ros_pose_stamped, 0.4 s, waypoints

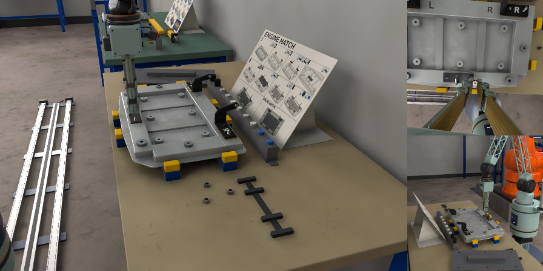R 539 159 124, 0 -3 -100, -9 -100 3, 12. Camera 468 -842 558, 24 84 -48, 96 -28 0
pose: {position: {x: 0.5392, y: 0.1594, z: 0.1239}, orientation: {x: 0.999, y: -0.043, z: 0.001, w: 0.015}}
gripper: {position: 0.0118}

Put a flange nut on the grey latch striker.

pose: {position: {x: 0.5422, y: 0.1773, z: 0.1056}, orientation: {x: 1.000, y: -0.006, z: 0.000, w: 0.000}}
gripper: {position: 0.0000}
